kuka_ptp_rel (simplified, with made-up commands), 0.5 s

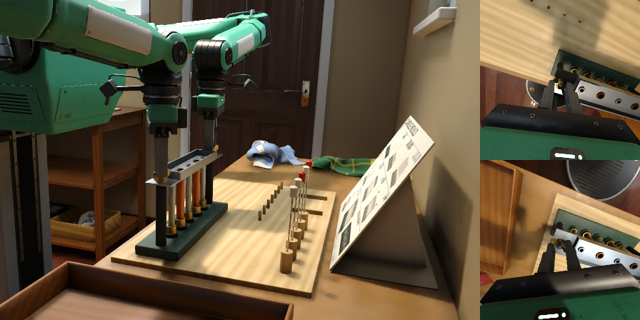R joints 104 53 -108 131 -88 79 47, 429 -205 184, 0 1 -100, -50 86 1, 19. L joints 102 29 -104 124 -86 77 -77, 428 64 184, 0 0 -100, 17 -99 0, 20. Torso joints 644. Base. Camera 778 -922 387, -26 94 -22, 96 28 4

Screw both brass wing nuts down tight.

R: PTP_REL {A1 -0.01, A2 -0.27, A3 0.00, A4 -0.13, A5 -0.16, A6 0.19, A7 0.27}
R: GRIP(34.2)
L: PTP_REL {A1 -0.03, A2 -0.01, A3 0.00, A4 -0.17, A5 0.19, A6 0.06, A7 0.05}
L: GRIP(34.7)
